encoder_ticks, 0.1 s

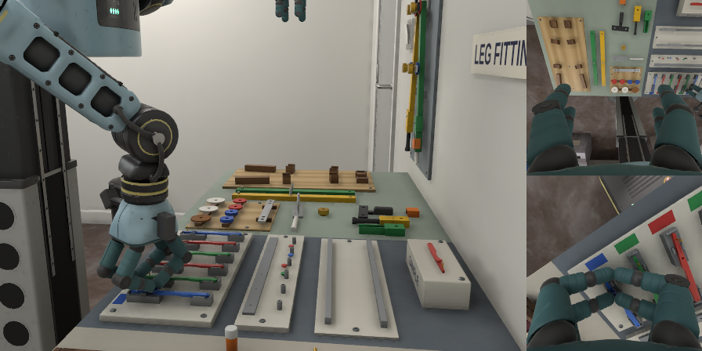R joints 45 83 -94 117 64 -52 -16, 269 -349 10, -8 5 -100, 53 85 0, 0, tips 19 -7 108, 19 7 108, -19 8 109, -19 -8 109. L joints 114 39 -92 102 -69 99 -25, 434 125 409, 0 0 -100, 0 -100 0, 112, tips 19 66 131, 19 -66 131, -19 -66 131, -19 66 131. Torso joints 800. Base. Camera 515 -957 316, -13 97 -23, 99 13 -1
2555,2996,980,3383,2771,1454,1865,0,19,-7,108,19,7,108,-19,8,109,-19,-8,109,3348,2487,1005,3211,1268,3175,1764,112,19,66,131,19,-66,131,-19,-66,131,-19,66,131,800,0,0,2048

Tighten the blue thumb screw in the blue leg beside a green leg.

2532,2996,1003,3381,2773,1485,2204,0,19,-6,108,19,7,108,-19,6,108,-19,-6,108,3348,2487,1005,3211,1268,3175,1764,112,19,66,131,19,-66,131,-19,-66,131,-19,66,131,800,0,0,2048
